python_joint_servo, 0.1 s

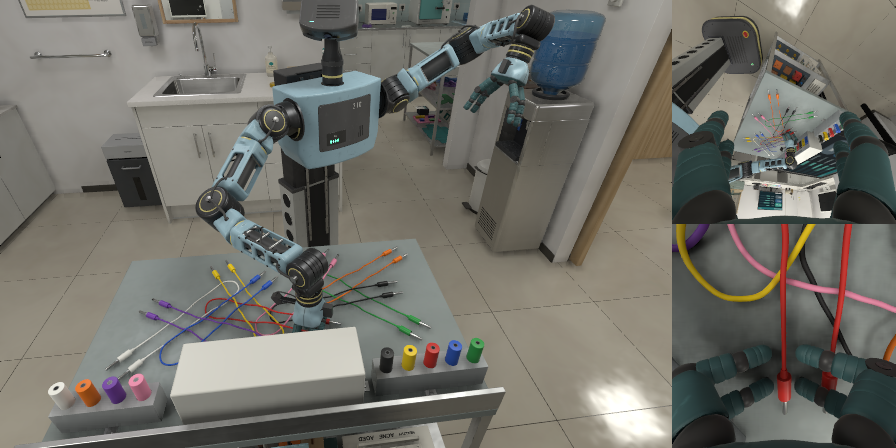R joints 32 54 -36 86 60 -90 -111, 483 -385 -8, 0 0 -100, -61 79 0, 20, tips 19 -18 109, 19 18 109, -19 18 109, -19 -18 109. L joints 147 52 -124 87 -37 93 31, 452 227 406, -1 -41 -91, 100 -3 0, 112, tips 19 66 131, 19 -66 131, -19 -66 131, -19 66 131. Torso joints 727. Base. Camera 991 -684 734, -66 49 -57, 60 80 -1
right.servo_j([0.564, 0.939, -0.627, 1.495, 1.046, -1.567, -1.938])
right.gripper.move(0.020)
right.move_thumb(0.019, -0.018, 0.109)
right.move_index(0.019, 0.018, 0.109)
right.move_middle(-0.019, 0.018, 0.109)
right.move_ring(-0.019, -0.018, 0.109)
left.servo_j([2.559, 0.900, -2.165, 1.513, -0.652, 1.630, 0.539])
left.gripper.move(0.112)
left.move_thumb(0.019, 0.066, 0.131)
left.move_index(0.019, -0.066, 0.131)
left.move_middle(-0.019, -0.066, 0.131)
left.move_ring(-0.019, 0.066, 0.131)
torso.move(0.727)
base.move(0.000, 0.000, 0.000)

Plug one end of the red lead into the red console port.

right.servo_j([0.566, 0.935, -0.630, 1.489, 1.043, -1.566, -1.939])
right.gripper.move(0.014)
right.move_thumb(0.019, -0.013, 0.110)
right.move_index(0.019, 0.013, 0.110)
right.move_middle(-0.019, 0.014, 0.110)
right.move_ring(-0.019, -0.014, 0.110)
left.servo_j([2.557, 0.897, -2.165, 1.509, -0.651, 1.631, 0.538])
